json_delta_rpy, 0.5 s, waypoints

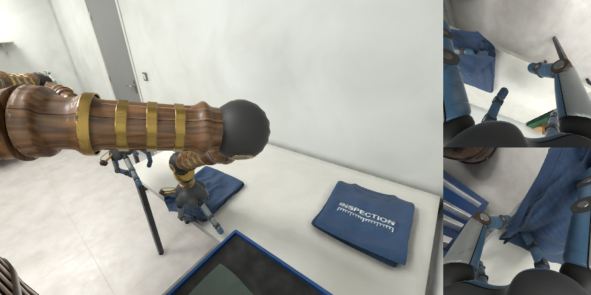R 560 -130 23, 13 5 -99, 99 -3 13, 40, tips 0 -29 179, 144 0 159, 0 30 179, -146 0 157. L 500 199 148, 28 -13 -95, -86 40 -31, 70, tips 0 45 179, 146 0 158, 0 -45 179, -144 0 160. Base. Camera 176 -724 694, 61 64 -47, 69 -72 -8

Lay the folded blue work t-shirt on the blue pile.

{"right": {"position": {"x": 7.4, "y": -0.5, "z": 1.4}, "rotation": {"roll": 0.3, "pitch": 1.7, "yaw": -0.2}, "grip": 0.11, "thumb": {"thumb_x": 0.0, "thumb_y": 9.5, "thumb_z": 0.1}, "index": {"index_x": 2.3, "index_y": 0.0, "index_z": -1.7}, "middle": {"middle_x": 0.0, "middle_y": -10.5, "middle_z": 0.1}, "ring": {"ring_x": 0.1, "ring_y": 0.0, "ring_z": 0.1}}, "left": {"position": {"x": -0.3, "y": -0.2, "z": 0.3}, "thumb": {"thumb_x": 0.0, "thumb_y": 0.1, "thumb_z": 0.0}, "index": {"index_x": 0.3, "index_y": 0.0, "index_z": -0.3}, "middle": {"middle_x": 0.0, "middle_y": -0.1, "middle_z": -0.1}, "ring": {"ring_x": -2.9, "ring_y": 0.0, "ring_z": -2.9}}, "base": {"forward": -0.2, "left": 0.0, "turn_left": 0.0}}
